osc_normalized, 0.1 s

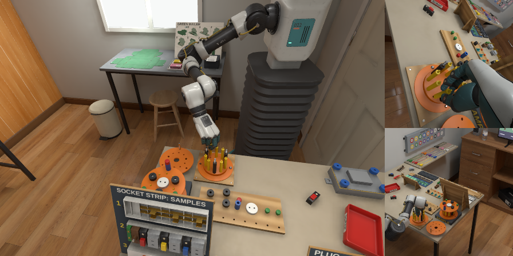R 405 -375 102, 0 0 -100, 81 58 0, 2, tips 15 37 124, 24 54 125, 6 54 125, -10 43 56, -22 42 51. Base. Camera 978 -399 685, -76 -6 -65, -5 100 -4

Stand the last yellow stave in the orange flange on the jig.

[0.000, 0.000, 0.000, 0.000, 0.000, 0.000, 1.00, 0.000, 0.000, 0.000, 0.000, 0.000, 0.000, 0.000, 0.000, 0.000, 0.000, 0.000, 0.000, 0.000, 0.000, 0.000, 0.000, 0.000, 0.000]
